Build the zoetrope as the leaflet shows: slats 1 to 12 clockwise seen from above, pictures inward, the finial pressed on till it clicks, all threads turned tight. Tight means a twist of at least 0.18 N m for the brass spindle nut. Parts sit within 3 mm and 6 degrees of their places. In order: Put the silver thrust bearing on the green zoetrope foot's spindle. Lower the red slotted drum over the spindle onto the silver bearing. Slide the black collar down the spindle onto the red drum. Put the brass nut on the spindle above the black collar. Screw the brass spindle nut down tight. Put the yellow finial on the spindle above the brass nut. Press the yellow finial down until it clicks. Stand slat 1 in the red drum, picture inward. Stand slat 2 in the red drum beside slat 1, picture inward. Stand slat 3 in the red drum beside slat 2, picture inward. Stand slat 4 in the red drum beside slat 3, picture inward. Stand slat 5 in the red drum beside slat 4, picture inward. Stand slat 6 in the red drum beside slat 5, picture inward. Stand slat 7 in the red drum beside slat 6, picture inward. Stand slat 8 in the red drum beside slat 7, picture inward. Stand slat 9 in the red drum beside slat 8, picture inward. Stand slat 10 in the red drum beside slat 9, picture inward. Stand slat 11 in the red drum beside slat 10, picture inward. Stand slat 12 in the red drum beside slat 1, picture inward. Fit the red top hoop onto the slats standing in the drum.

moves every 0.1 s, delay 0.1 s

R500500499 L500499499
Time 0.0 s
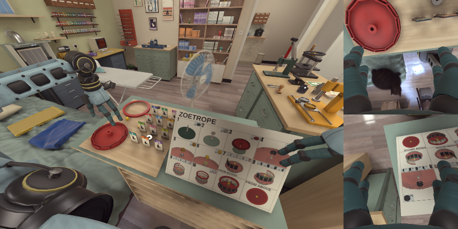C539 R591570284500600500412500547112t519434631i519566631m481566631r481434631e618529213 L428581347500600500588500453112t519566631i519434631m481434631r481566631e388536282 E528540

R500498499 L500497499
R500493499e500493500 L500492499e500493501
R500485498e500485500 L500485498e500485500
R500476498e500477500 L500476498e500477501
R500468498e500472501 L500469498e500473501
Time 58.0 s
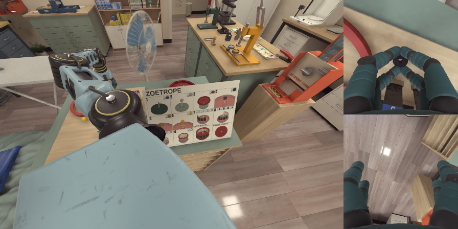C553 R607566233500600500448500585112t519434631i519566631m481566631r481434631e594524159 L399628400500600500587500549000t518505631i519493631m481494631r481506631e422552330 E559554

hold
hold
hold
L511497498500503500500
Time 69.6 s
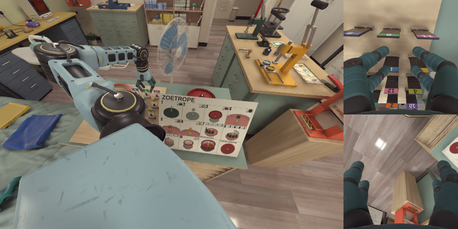C553 R607566233500600500448500585112t519434631i519566631m481566631r481434631e594523159 L462622390500600500599500490036t518526631i519474631m481474631r481526631e421545329 E559554

B526478578
B525479574
B522481568
B520483561
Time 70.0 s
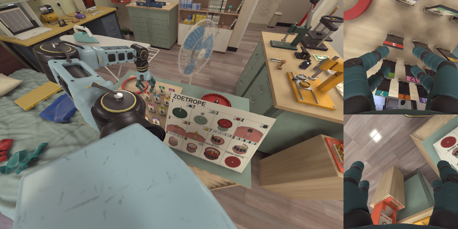C553 R606566233500600500448500585112t519434631i519566631m481566631r481434631e593523159 L461621390500600500599500490036t518526631i519474631m481474631r481526631e421545329 E559554

B516486551
B513488540
B509492528
B505495515
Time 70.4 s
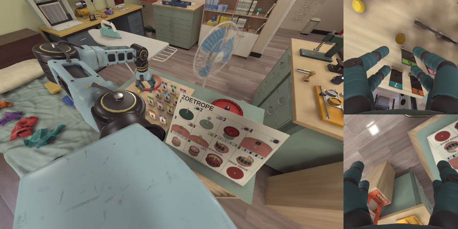C553 R606566233500600500448500585112t519434631i519566631m481566631r481434631e593523159 L461622390500600500599500490036t518526631i519474631m481474631r481526631e420545328 E559554

hold
hold
hold
hold
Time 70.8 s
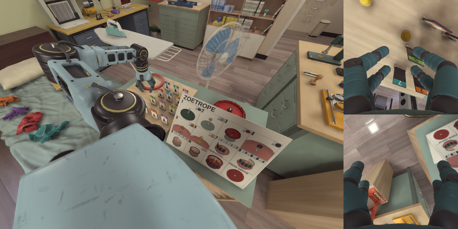C553 R606566233500600500448500585112t519434631i519566631m481566631r481434631e594523159 L461622390500600500599500490036t518526631i519474631m481474631r481526631e421545328 E559554

hold
L507502504500501500500
L512506508500503500500
L513514510
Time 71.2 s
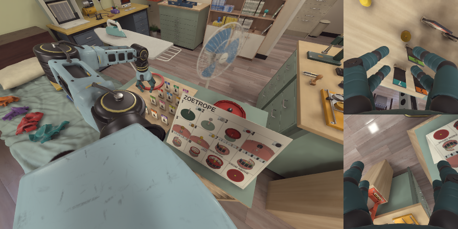C553 R607566233500600500448500585112t519434631i519566631m481566631r481434631e594523159 L462622390500600500599500489036t518526631i519474631m481474631r481526631e421545329 E559554

L511522509
L507535506
L503546502501501500500
L500552500
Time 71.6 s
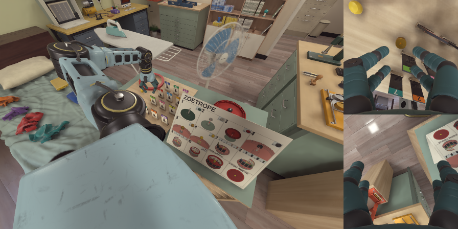C553 R607566233500600500448500585112t519434631i519566631m481566631r481434631e594523159 L466628393500600499599500487036t518526631i519474631m481474631r481526631e426546333 E559554

L499552499t500494500i500505500m500505500r500494500
L499542498
L499531498t500494500i500505500m500505500r500494500
L499518498t500494500i500505500m500505500r500494500
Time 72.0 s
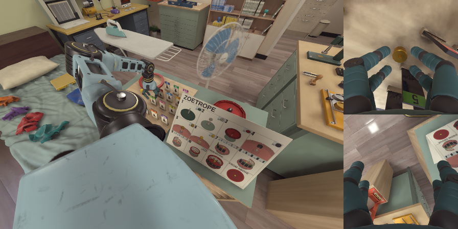C553 R606566233500600500448500585112t519434631i519566631m481566631r481434631e594523159 L466644394500600499599500486029t518522631i519477631m481477631r481522631e431549338 E559554

Lt500494500i500505500m500505500r500494500
Lt500494500i500505500m500505500r500494500
Lt500494500i500505500m500505500r500494500
Lt500495500i500505500m500505500r500494500
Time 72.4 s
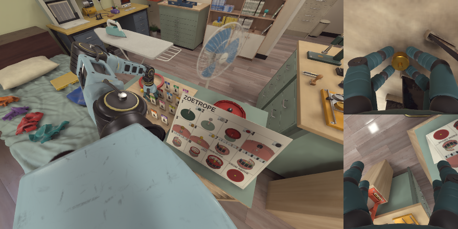C553 R606566233500600500448500585112t519434631i519566631m481566631r481434631e594523159 L466648394500600500599500486016t518515631i519482631m481483631r481516631e433549340 E559554

Li500505500m500505500
Li500505500m500505500
Lt500497499i500504499m500503499r500495498
Lt500494497i500508497m500508497r500491496
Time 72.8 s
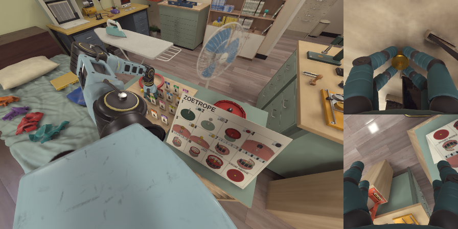C553 R606566233500600500448500585112t519434631i519566631m481566631r481434631e594523159 L466648394500600500599500486006t518510632i519488631m481488631r481511632e433549340 E559554

Lt500495498i500505498m500505498r500493497
Lt500498499r500496498
hold
L500496499i500503499m500502499r500497499
L500487499
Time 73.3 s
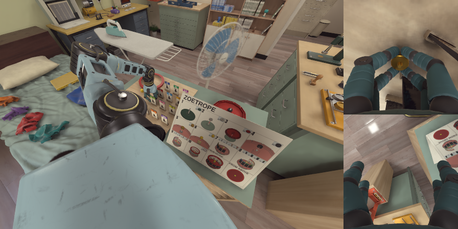C553 R606566233500600500448500585112t519434631i519566631m481566631r481434631e594523159 L466648393500600500599500486001t519508630i519491630m481490630r481507630e433549339 E559554

L500475499
L500457499e483496487
L500442498
L501434498500499500500
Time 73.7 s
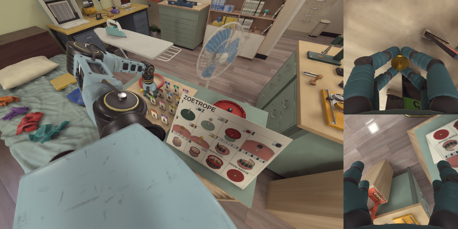C553 R606566233500600500448500585112t519434631i519566631m481566631r481434631e594523159 L466643393500600500599500486001t519508630i519490631m481490630r481507630e430548337 E559554

L504434498500498500500
L511447496499494500500t500498499i500504498m500504498r500496498
L522462494499490500500
L536478490499484500500
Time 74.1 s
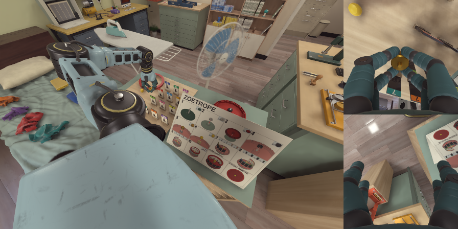C553 R607566233500600500448500585112t519434631i519566631m481566631r481434631e594523159 L467623393500600501599500488001t519508630i519491630m481490630r481507630e425546333 E559554

L547489487500480500500t500497499i500505498m500504498r500495498
L555496485500476500500t500496499i500506498m500506498r500494498
L559498484500474500500i500507497r500493497
L560499483500473500500i500506497
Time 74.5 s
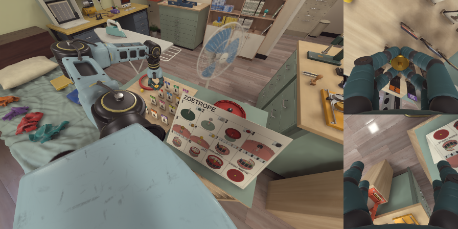C553 R607566233500600500448500585112t519434631i519566631m481566631r481434631e594523159 L479618390500600500600500507000t519507630i519491630m481491630r481507630e428546336 E559554

L560499482500473500500t500498499i500504498m500504499r500495498
L560499482500473500500t500499499i500502499m500502499r500497499
L561499482500473499500t499500500i500501500m500501500r500499500
L560499481500473499500t499501500i500501500m500501500
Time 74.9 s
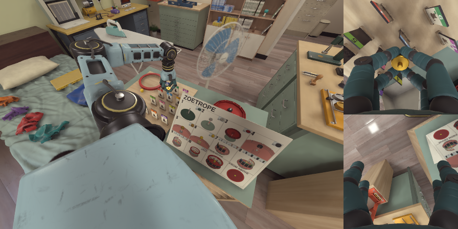C553 R606566233500600500448500585112t519434631i519566631m481566631r481434631e594523159 L498618386499600500594501535000t519507630i519491630m481491630r481506630e436548342 E559554

L561499481500473499500
L560500481500473500500
L560499480500473500500m500501499
L560499480500473500500t500499500i500502499m500502499r500498499e546506514
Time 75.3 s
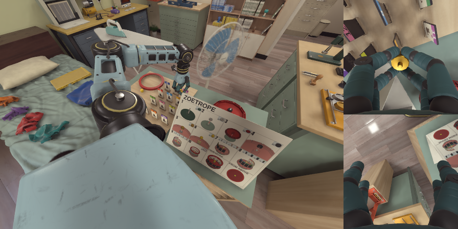C553 R606566233500600500448500585112t519434631i519566631m481566631r481434631e593523159 L516619380500600500580500560001t518508630i519491630m481490630r481507631e448552348 E559554

L559499480500473499500t500498500r500497499
L559499480501473499500t500498499i500503499m500503499r500496498
L559499479501473500500r500497498
L559499479501473500500t500500499i500501499m500501499r500498499
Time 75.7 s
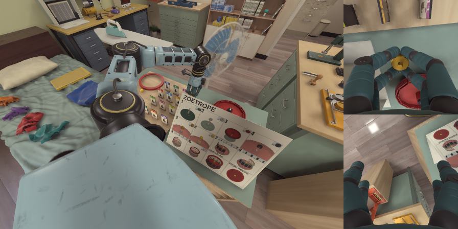C553 R606566233500600500448500585112t519434631i519566631m481566631r481434631e593523159 L535619375500600499560501580000t519507630i519491630m481490630r481507630e462554352 E559554

L559499478500473500500r500499500
L559499478500473499500t500498500i500504499m500503499r500496499
L559499478501473499500t500495498i500508497m500507497r500492496
L559499477501473499500t500493498i500510496m500510496r500489495
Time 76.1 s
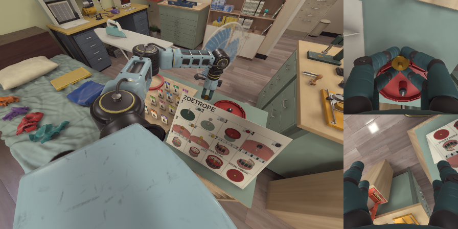C553 R606566233500600500448500585112t519434631i519566631m481566631r481434631e593523159 L553619368499600499534501594000t519508630i519491630m481490630r481507630e479556353 E559554

L558499477501473499500t500495498i500508497m500508497r500492496
L558499477501473499500t500497499i500506498m500506498r500494498
L557499477501474499500t499499499i500504498m500503499r500497498
L551501479501476499500t499500500i500502499m500501500r500498499
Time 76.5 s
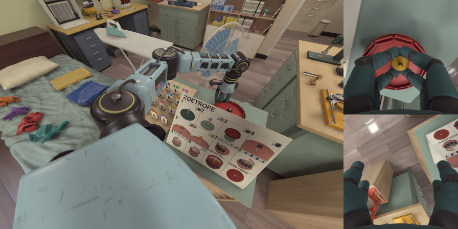C553 R606566233500600500448500585112t519434631i519566631m481566631r481434631e593523159 L571619362499600500506500600000t519506630i519492630m481492629r481505630e496558349 E559554

L543504482500480499500t499500500i500501500m500500499r500499500
L529510487500486499500m500499500r500499500
L518515492500491499500i500501500
L508514496t500501500i500501499r500500499
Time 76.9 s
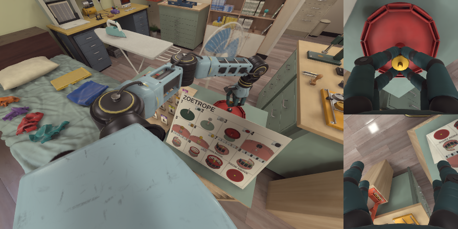C553 R606566233500600500448500585112t519434631i519566631m481566631r481434631e593523159 L585620356499600499483501599000t519507630i519491630m481491630r481506630e510559341 E559554

hold
L500504499i500500499
Lt500498499i500503499m500503499r500497499
Lt500495498i500507497m500507497r500493497
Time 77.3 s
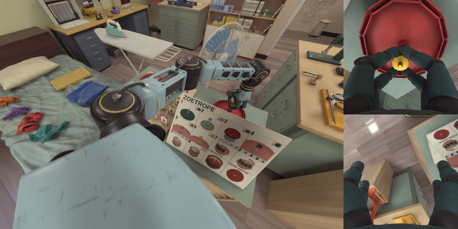C553 R606566233500600500448500585112t519434631i519566631m481566631r481434631e593523159 L588624355500600499479501598001t519508630i519491630m481490630r481507630e513560339 E559554

Lt500494497i500509496m500509496r500491496
Lr500491496
Lt499496498i500508497m500507497r500492497
hold
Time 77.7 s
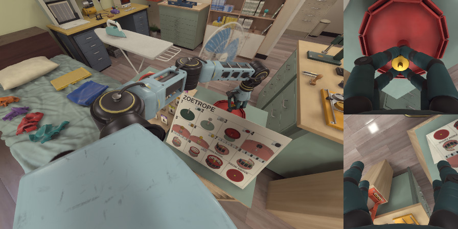C553 R606566233500600500448500585112t519434631i519566631m481566631r481434631e593523159 L588624355500600500479500598000t519506629i519492629m481492629r481506629e513560339 E559554

hold
L498499500
L497499500
hold
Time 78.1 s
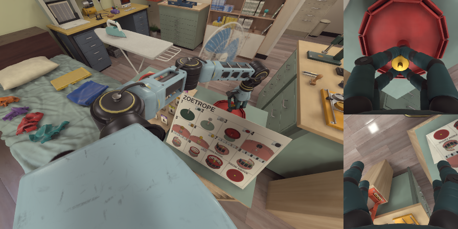C553 R606566233500600500448500585112t519434631i519566631m481566631r481434631e593523159 L588624355500600500479500598000t519506629i519492630m481492629r481505630e513560339 E559554

Lt500497499i500506497m500506498r500494497
Lm500505498
hold
Li500505498r500495498
Lm500504498
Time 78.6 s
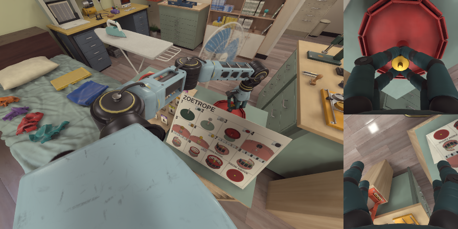C553 R606566233500600500448500585112t519434631i519566631m481566631r481434631e593523159 L588624356500600500479500598000t519507629i519492629m481492629r481505630e513560340 E559554

L498499500
L498500502t499498499r500496498
L497502504i500504498
L497504503
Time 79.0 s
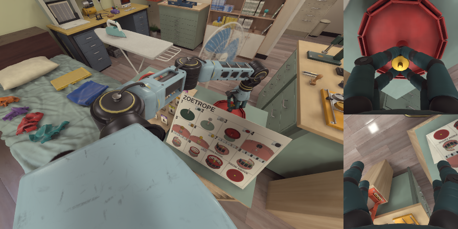C553 R606566233500600500448500585112t519434631i519566631m481566631r481434631e593523159 L587625356500600500479500598000t519507630i519492630m481492629r481506630e513560340 E559554

L498506502501500500500
L498506501t500497499i500506498m500505498r500494498
L498507500t500496499r500494497
L498507499
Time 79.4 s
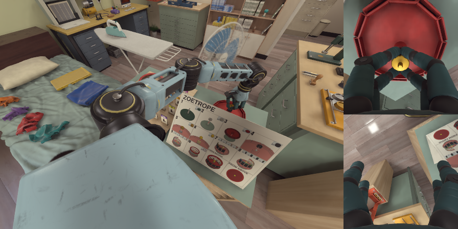C553 R606566233500600500448500585112t519434631i519566631m481566631r481434631e593523159 L587627357500600500479500598000t519507630i519492630m481492629r481506630e513561339 E559554

L498506499t500497499
Lt500498500i500504499m500503499r500497499
Lt499499500i500502499m500502500r500498500
L498499499t499500500i500501500m500501500r500499500
